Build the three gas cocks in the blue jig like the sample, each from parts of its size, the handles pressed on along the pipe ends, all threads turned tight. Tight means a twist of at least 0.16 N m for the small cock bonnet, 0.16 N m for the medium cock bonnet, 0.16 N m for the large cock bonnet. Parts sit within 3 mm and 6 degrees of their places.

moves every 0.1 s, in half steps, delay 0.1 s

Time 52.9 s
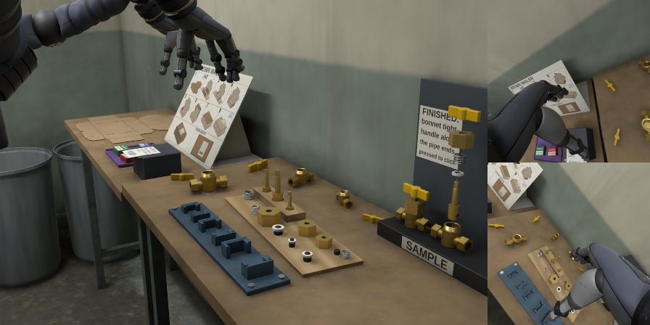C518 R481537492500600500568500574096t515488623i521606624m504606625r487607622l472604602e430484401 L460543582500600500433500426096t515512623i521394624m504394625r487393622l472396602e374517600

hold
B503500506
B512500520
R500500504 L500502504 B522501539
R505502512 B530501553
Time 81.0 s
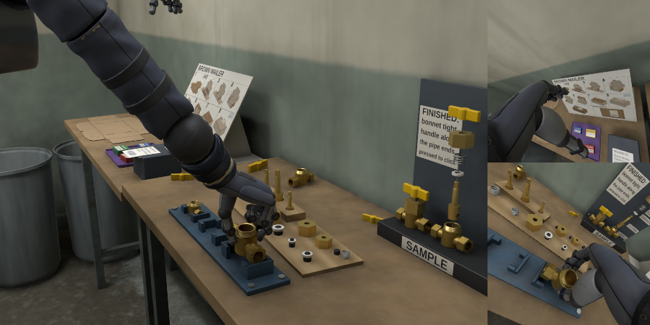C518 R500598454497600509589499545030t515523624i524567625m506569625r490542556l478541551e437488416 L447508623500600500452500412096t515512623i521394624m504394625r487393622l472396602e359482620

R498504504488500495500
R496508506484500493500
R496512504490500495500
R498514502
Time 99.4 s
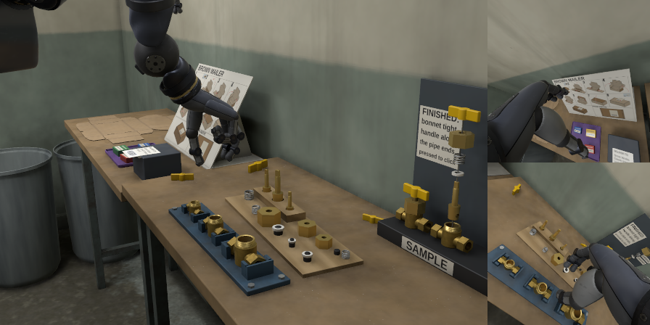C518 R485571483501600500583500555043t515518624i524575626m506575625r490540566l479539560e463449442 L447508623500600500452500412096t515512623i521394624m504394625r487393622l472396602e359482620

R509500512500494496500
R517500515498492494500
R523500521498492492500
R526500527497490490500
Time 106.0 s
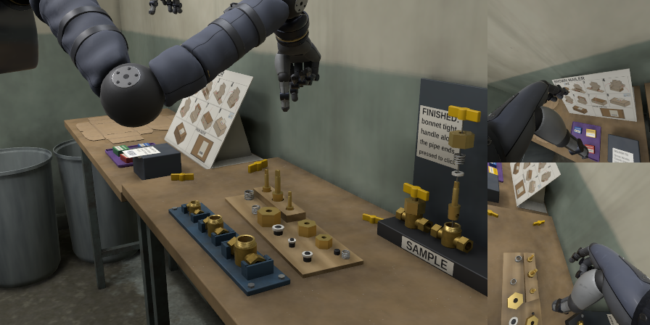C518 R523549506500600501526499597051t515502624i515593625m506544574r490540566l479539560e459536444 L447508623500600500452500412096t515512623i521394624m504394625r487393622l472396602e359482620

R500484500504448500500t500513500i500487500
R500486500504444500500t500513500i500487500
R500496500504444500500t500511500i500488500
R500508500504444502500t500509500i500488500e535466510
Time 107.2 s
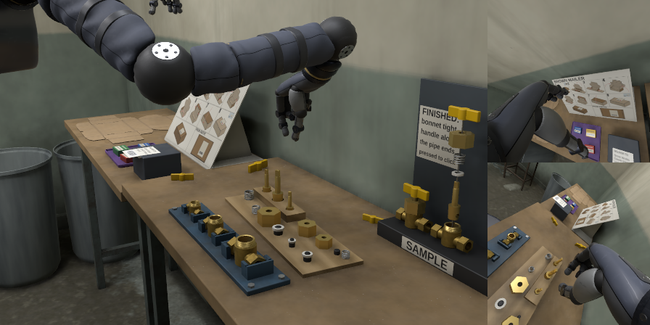C518 R523568506497600505451494587009t515530624i516563625m506543574r490540566l479539560e471529450 L447508623500600500452500412096t515512623i521394624m504394625r487393622l472396602e359482620

R498558500
R500558500m500500499e496512506
R500558500
R500558500
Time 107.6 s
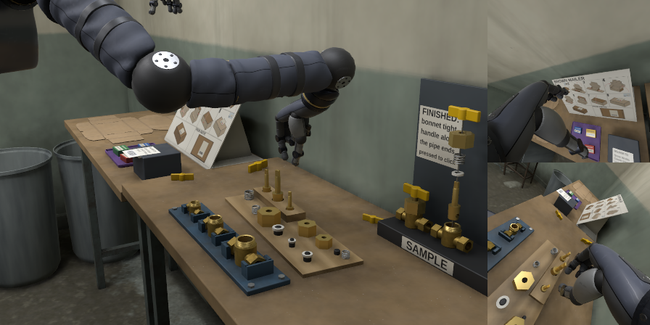C518 R523581506497600505451494587010t515529624i516564626m506544574r490540566l479539560e469532451 L447508623500600500452500412096t515512623i521394624m504394625r487393622l472396602e359482620

R500554500
R500546500
R500528500
R498510500
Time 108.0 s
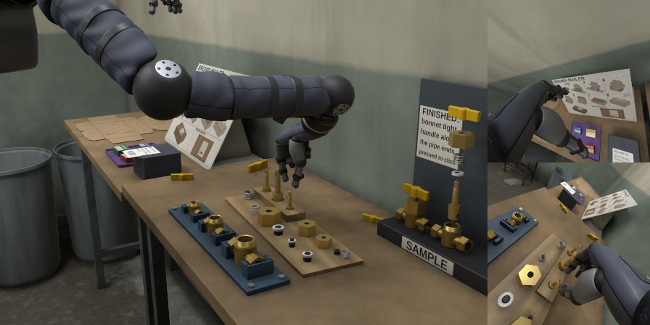C518 R523592506497600505451494587010t515529624i516564626m506544574r490540566l479539560e469535454 L447508623500600500452500412096t515512623i521394624m504394625r487393622l472396602e359482620

hold
hold
hold
hold
R500516500
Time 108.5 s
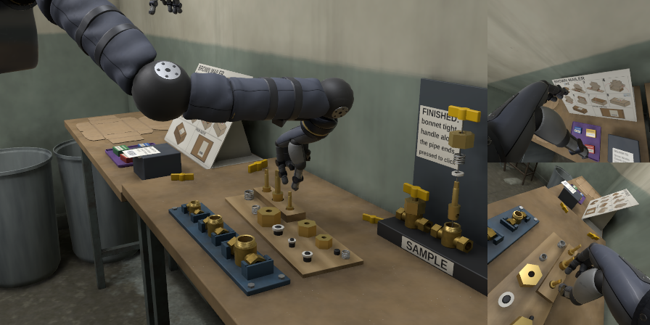C518 R523593506497600505451494587010t515529624i516564626m506544574r490540566l479539560e468536454 L447508623500600500452500412096t515512623i521394624m504394625r487393622l472396602e359482620

R500530500
R500536500
R502532500
R502518500
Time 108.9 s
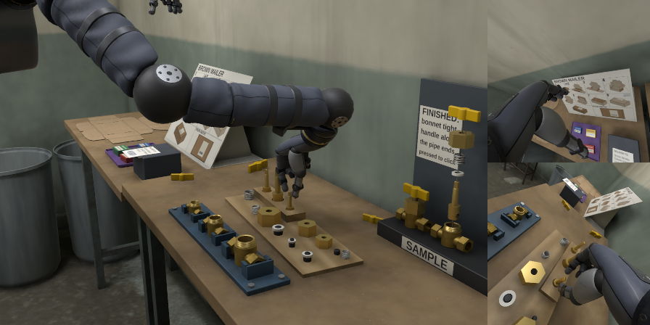C518 R523597506497600505451494587010t515529624i516564626m506544574r490540566l479539560e468538456 L447508623500600500452500412096t515512623i521394624m504394625r487393622l472396602e359482620

R500504502
R498500500
hold
hold
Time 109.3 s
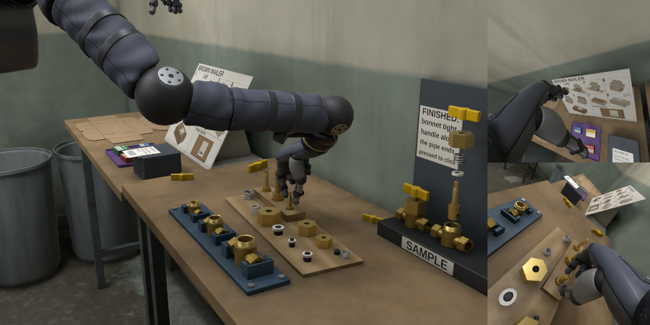C518 R523601506497600505451494587010t515529624i516564626m506544574r490540566l479539560e469538457 L447508623500600500452500412096t515512623i521394624m504394625r487393622l472396602e359482620

hold
Rt500504500i500495500
hold
Rt500504500i500494500
Rt500504500i501494500
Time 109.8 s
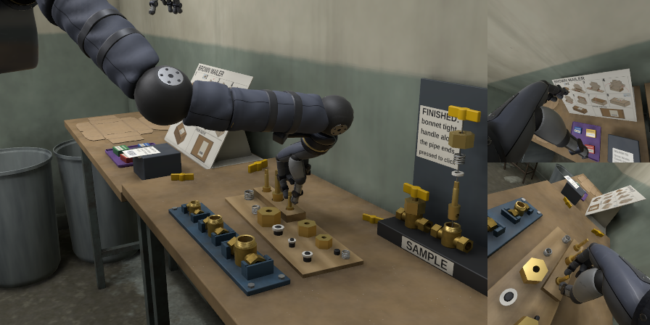C518 R523601506497600505451494587005t515532624i516560626m506543574r490540566l479539560e468538457 L447508623500600500452500412096t515512623i521394624m504394625r487393622l472396602e359482620

Ri501494500
Rt500504500i501494500
Rt499504500
Rt500502499i501495498
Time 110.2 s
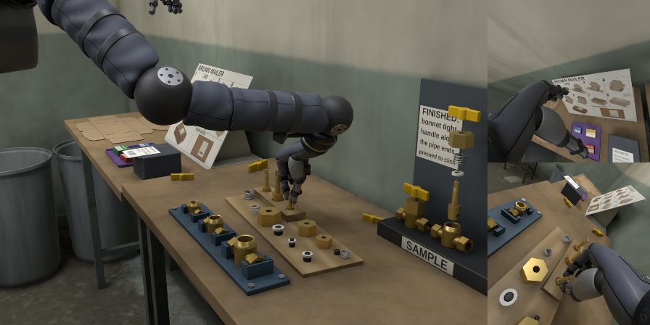C518 R523601506497600505451494587000t515535624i516555627m506543574r490540566l479539560e468538457 L447508623500600500452500412096t515512623i521394624m504394625r487393622l472396602e359482620

Rt500506498i501491496m500500497r500501498l500501498
Rt501507497r500500497l501500497
R500492500t501510497i501492497m500500497r500500497l501500497
R500476500m500500497r500500497l501500497
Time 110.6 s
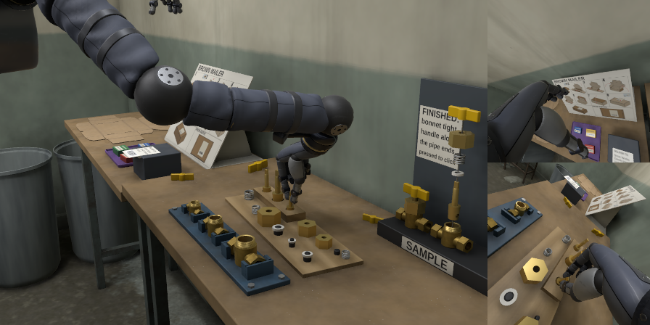C518 R523601506497600505451494587000t515535624i516554625m506544572r490540564l479539558e468538457 L447508623500600500452500412096t515512623i521394624m504394625r487393622l472396602e359482620

R498460500t501508498m500500497r500500497
R492452500i501491497m500500497r500500497l500500498
R468460502500506500500m500500497r500500497l500500498
R432480506500514500500
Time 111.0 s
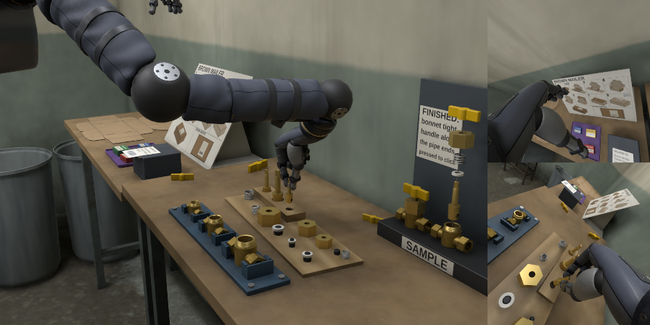C518 R522592506498600505451495587000t515536624i516554626m506544568r490540560l479539555e468536454 L447508623500600500452500412096t515512623i521394624m504394625r487393622l472396602e359482620

R406494505500520500500m500500497r500501498l500501498
R396498504500522500500e403522445
R394498506502522502500
R396498508502522502500m500501498r499501499l500501499
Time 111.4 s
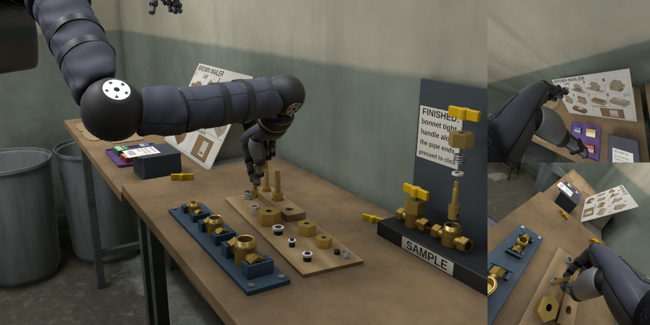C518 R502591506499600505465495594000t515536624i516554626m506544565r490541558l479540552e451541442 L447508623500600500452500412096t515512623i521394624m504394625r487393622l472396602e359482620

R400498508500522500500
R402500507500520500500
R414500507500518500500r500502499
R434498506500514500500
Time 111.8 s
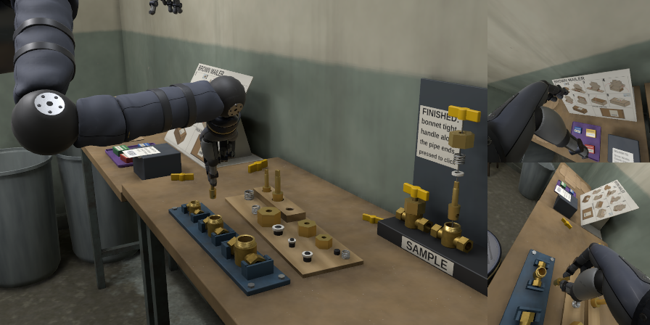C518 R480591507499600505481495598000t515536624i516554626m506545563r490541557l478541552e429543435 L447508623500600500452500412096t515512623i521394624m504394625r487393622l472396602e359482620

R462498504500508502500
R486502501
R498502500
hold
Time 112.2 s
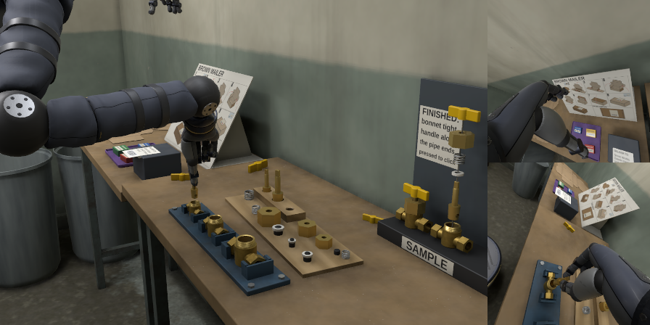C518 R473590508499600505486495599000t515536624i516554626m506545563r490543556l478541552e419543433 L447508623500600500452500412096t515512623i521394624m504394625r487393622l472396602e359482620

hold
R498508502496496498500
R496520506492494498500
R498530504492496500500
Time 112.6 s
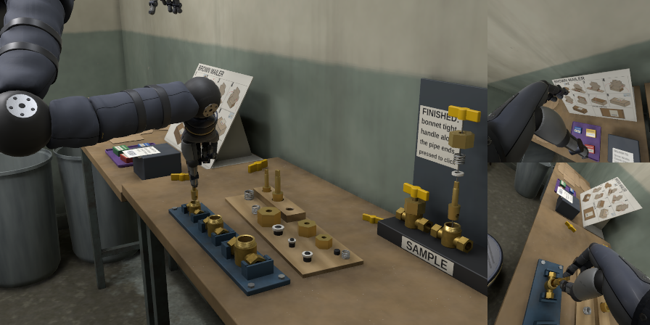C518 R473592508500600503484497599000t515536624i516554626m506545563r490543556l478541552e419543433 L447508623500600500452500412096t515512623i521394624m504394625r487393622l472396602e359482620

R500534502
R500530500
R498522500
R498512500
